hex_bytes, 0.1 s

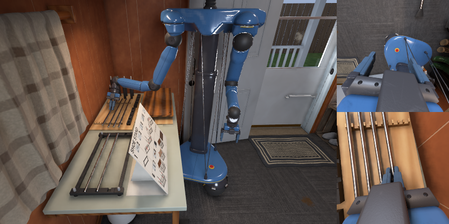R -453 724 1305, -15 82 -56, -99 -17 2, 10. L 419 836 1050, 0 100 0, -98 0 18, 94. Base. Camera 1549, 0 50 86, 100 1 0

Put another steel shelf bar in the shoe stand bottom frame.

8BF7DC800823800808FFF800800800800800800000800800800
